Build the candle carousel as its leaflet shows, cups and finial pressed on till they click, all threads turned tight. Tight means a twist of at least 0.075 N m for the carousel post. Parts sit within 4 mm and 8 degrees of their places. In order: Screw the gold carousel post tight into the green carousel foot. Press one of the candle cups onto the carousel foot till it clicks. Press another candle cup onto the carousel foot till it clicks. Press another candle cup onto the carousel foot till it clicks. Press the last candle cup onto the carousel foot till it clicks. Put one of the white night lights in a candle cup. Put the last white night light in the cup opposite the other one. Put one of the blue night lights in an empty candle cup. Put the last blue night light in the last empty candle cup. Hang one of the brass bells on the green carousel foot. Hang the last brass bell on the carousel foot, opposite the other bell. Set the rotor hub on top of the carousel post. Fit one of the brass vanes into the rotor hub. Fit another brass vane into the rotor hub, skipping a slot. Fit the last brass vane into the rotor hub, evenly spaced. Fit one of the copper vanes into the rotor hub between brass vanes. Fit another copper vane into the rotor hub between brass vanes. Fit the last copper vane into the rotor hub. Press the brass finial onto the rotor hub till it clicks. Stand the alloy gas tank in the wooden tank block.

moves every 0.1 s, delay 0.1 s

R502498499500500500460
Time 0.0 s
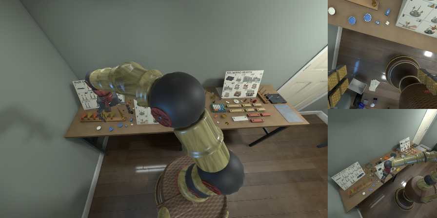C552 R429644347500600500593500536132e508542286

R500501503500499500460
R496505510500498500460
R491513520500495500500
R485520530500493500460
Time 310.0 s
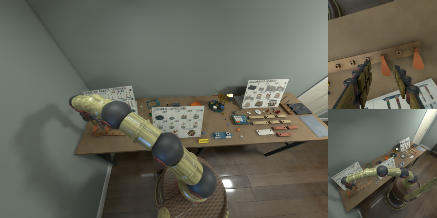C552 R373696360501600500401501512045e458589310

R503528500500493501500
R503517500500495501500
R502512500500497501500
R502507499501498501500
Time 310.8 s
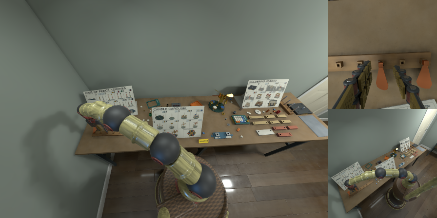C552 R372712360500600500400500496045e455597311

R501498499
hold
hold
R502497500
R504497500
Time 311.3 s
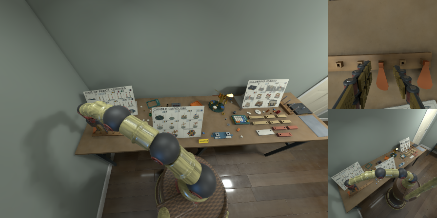C552 R372712360500600500400500496045e455597311

hold
hold
hold
R502507499500500500483
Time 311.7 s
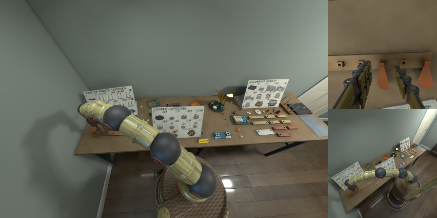C552 R373712360500600500400500496045e455596311

R503515499
R503519498
R502516499
R502511499
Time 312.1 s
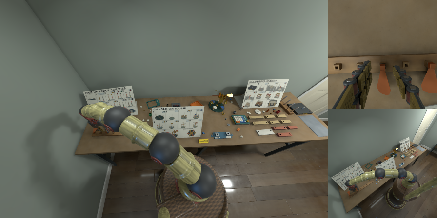C552 R373718360500600500400500496045e454600312

R502506499
hold
hold
hold
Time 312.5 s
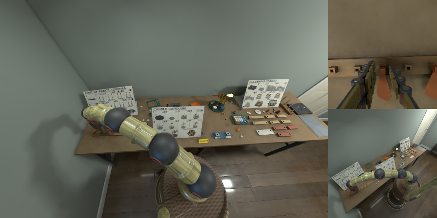C552 R373722359500600500400500496028e454602312

hold
R501498499500500500480
hold
hold
hold
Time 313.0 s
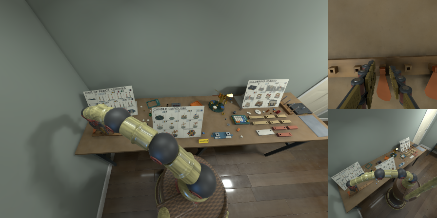C552 R373722359500600500400500496028e453602312

R502498500
hold
hold
hold
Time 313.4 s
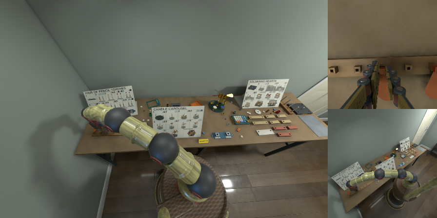C552 R373722360500600500400500496012e453602312

hold
hold
R501497499501500500497
R501496499502501500497
R501493498503501500497
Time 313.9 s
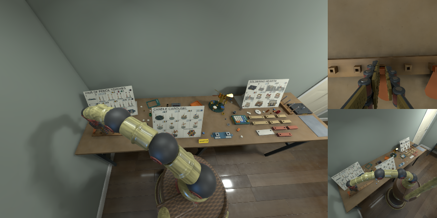C552 R373722360500600500400500496011e453602312

R501490499502500500497
R501488499501500500497
R501488499500500500504
R501489499
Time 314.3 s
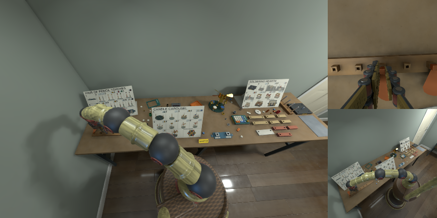C552 R373719359501600503400501497011e454600311

R502492499
hold
hold
hold
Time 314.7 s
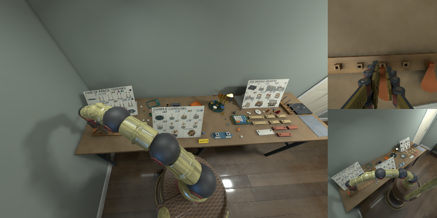C552 R373716359501600503400501497011e454598311

R501489499
R501477499
R501460499
R502448499
R502437500
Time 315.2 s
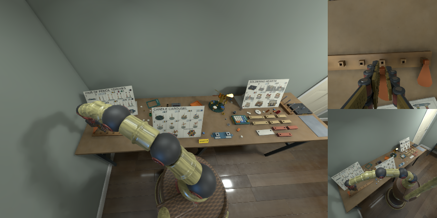C552 R373709359501600503400501497011e456593309

R506435501500501499500
R521443508500506499500
R538456515500511499500
R553473522499514500500
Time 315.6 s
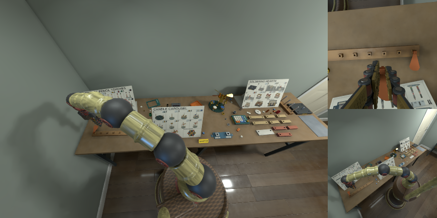C552 R376684361501600503400501500011e463580308

R561487525499516500500
R564496526500517500500
R562497526500517499500
R562496525500517499500
